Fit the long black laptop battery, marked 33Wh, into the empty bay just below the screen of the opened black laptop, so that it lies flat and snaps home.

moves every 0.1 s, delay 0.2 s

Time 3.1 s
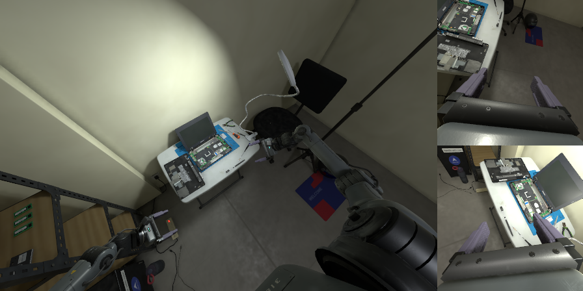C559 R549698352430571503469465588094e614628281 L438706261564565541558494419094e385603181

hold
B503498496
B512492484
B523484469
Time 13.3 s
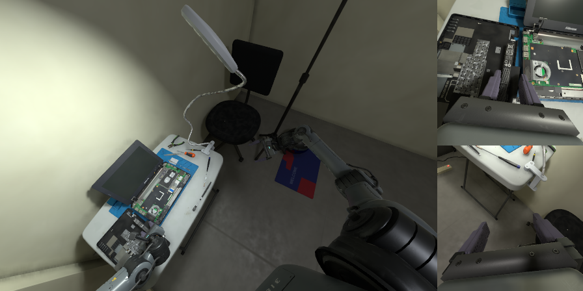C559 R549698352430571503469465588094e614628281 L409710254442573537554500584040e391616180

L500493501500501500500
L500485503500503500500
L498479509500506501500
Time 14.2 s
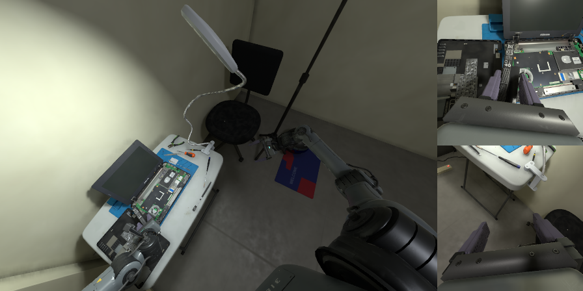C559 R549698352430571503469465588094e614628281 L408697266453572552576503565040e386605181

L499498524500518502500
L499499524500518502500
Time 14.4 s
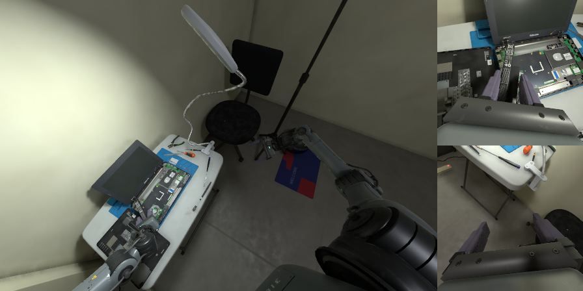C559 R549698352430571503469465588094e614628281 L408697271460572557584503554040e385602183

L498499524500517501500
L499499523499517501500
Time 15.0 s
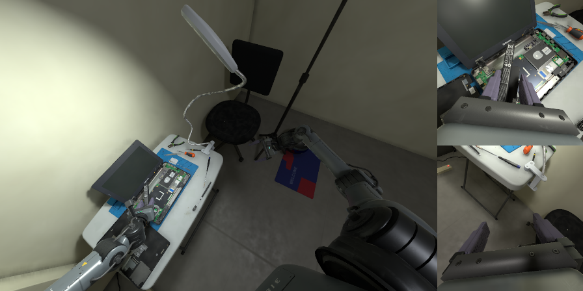C559 R549698352430571503469465588094e614628281 L407697286481571568598507520040e384597190

L498499522499517502500
L499500522499517502500
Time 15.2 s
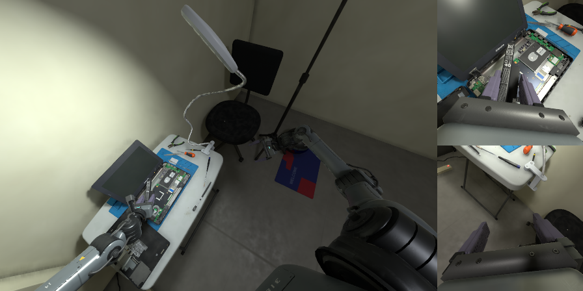C559 R549698352430571503469465588094e614628281 L407697292492571570600508502040e385596193

L499500523500517501500
L498503522500517501500
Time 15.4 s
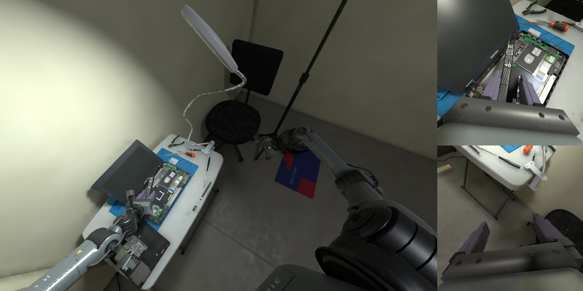C559 R549698352430571503469465588094e614628281 L407697296498571570599509492040e385595196

L495506522500517502500
L492511522500515502500e512512520
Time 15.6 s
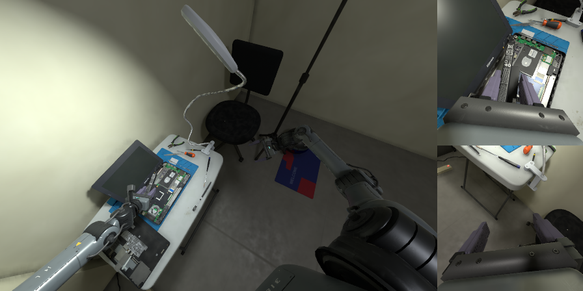C559 R549698352430571503469465588094e614628281 L406697301507571570597510479040e387595200

L491514521499513501500e515516520
L493513515499509501500e514513518
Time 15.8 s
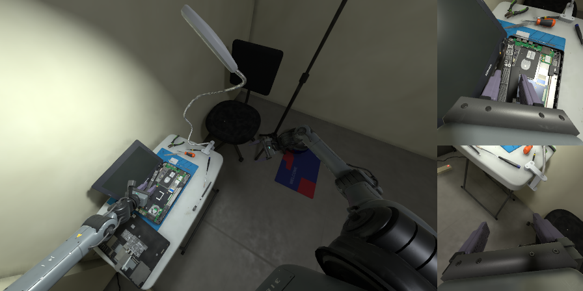C559 R549698352430571503469465588094e614628281 L405699306515572568594512467040e390597205

L495507509500506501500e509507512
L498504503e504503506
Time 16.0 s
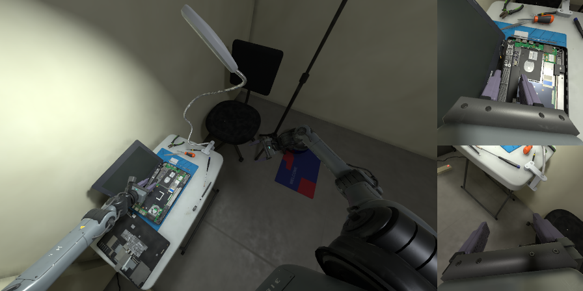C559 R549698352430571503469465588094e614628281 L403702310521572566590512458040e393600209

hold
hold
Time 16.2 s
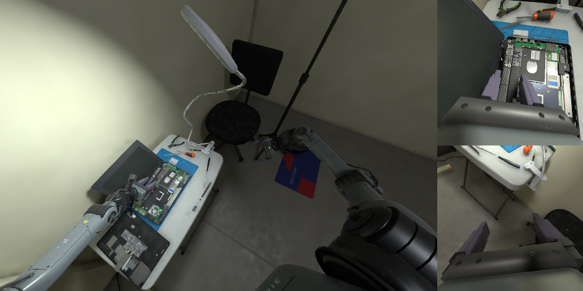C559 R549698352430571503469465588094e614628281 L403704311523572565588512455040e394601211

hold
L499503501
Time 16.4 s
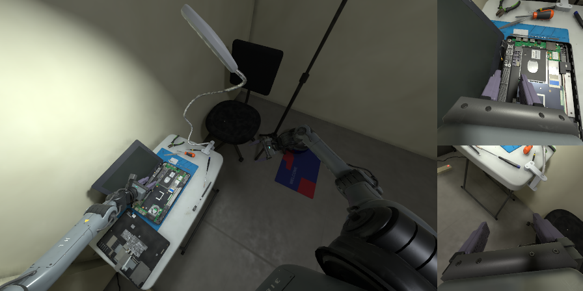C559 R549698352430571503469465588094e614628281 L403704311523573565588512455040e394601211

L498507501
L499509500
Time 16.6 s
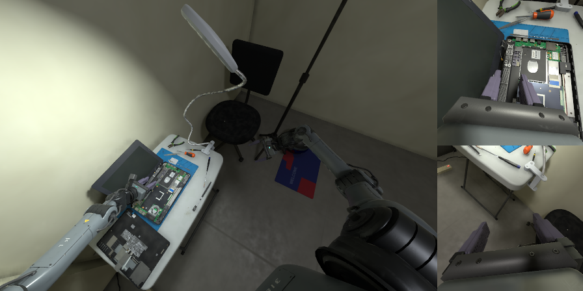C559 R549698352430571503469465588094e614628281 L403704311523572565588512455040e394601211

L499509500
L499508500
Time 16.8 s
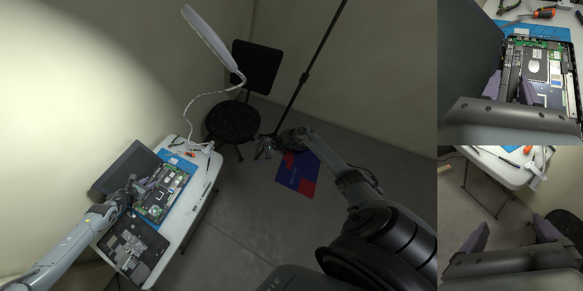C559 R549698352430571503469465588094e614628281 L402706312523572565588512455040e396603212

L499506500501500500500
L499505500
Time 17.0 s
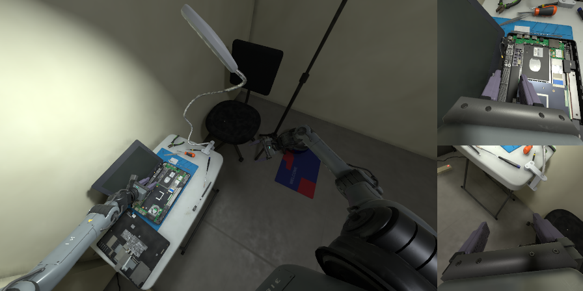C559 R549698352430571503469465588094e614628281 L402708312523573565588512455040e397605212

L499504500500500500510
L500502499499500500505
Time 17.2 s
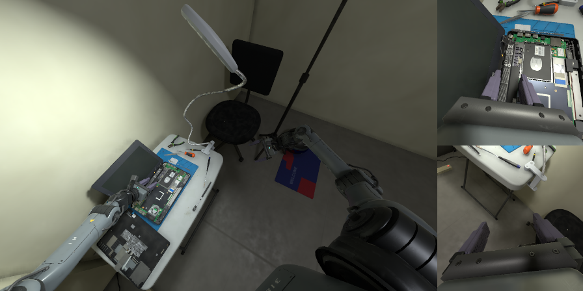C559 R549698352430571503469465588094e614628281 L402709312523572565588512455040e397606212

hold
hold
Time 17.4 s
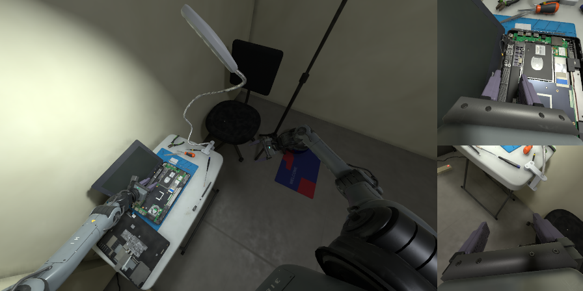C559 R549698352430571503469465588094e614628281 L402710312523572565588512455040e398606213

hold
hold
